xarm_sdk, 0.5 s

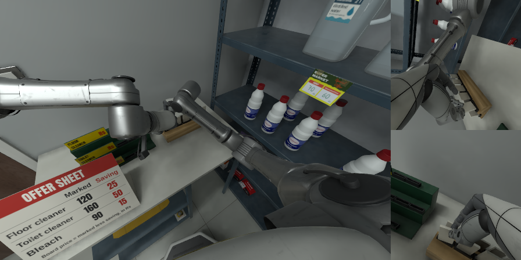R 706 -66 148, -7 25 -96, 95 32 2, 0, tips 17 42 134, 18 57 135, 7 47 73, -11 44 65. L 538 -30 247, 58 14 -80, -19 98 3, 20, tips 14 -25 134, 17 -76 136, 7 -47 81, -11 -43 71. Base. Camera 133 -25 657, 64 -22 -73, -32 -95 0
right.set_servo_cartesian([706.1, -66.4, 147.6, 178.9, -15.2, 108.9])
right.set_gripper_position(0)
right.move_thumb(17.1, 41.8, 133.7)
right.move_index(18.0, 57.0, 135.2)
right.move_middle(6.8, 47.5, 73.4)
right.move_ring(-10.6, 43.6, 64.9)
left.set_servo_cartesian([538.3, -30.5, 246.9, 178.1, 36.7, -170.0])
left.set_gripper_position(161)
left.move_thumb(14.4, -25.3, 133.8)
left.move_index(16.7, -75.6, 135.5)
left.move_middle(6.8, -46.8, 80.5)
left.move_ring(-10.7, -43.5, 71.4)
base.move(0.0, 0.0, 0.0)

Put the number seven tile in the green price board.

right.set_servo_cartesian([669.2, -47.6, 181.9, 170.7, -16.2, 145.1])
right.move_thumb(21.8, 77.3, 114.4)
right.move_index(25.3, 21.8, 113.8)
right.move_middle(6.9, 48.6, 67.6)
right.move_ring(-10.7, 44.8, 60.9)
left.set_servo_cartesian([538.1, -31.0, 247.0, 178.0, 36.7, -170.0])
left.set_gripper_position(160)
left.move_thumb(14.1, -25.3, 133.8)
left.move_index(16.5, -75.8, 135.6)
left.move_middle(6.7, -46.7, 80.5)
left.move_ring(-10.6, -43.5, 71.3)
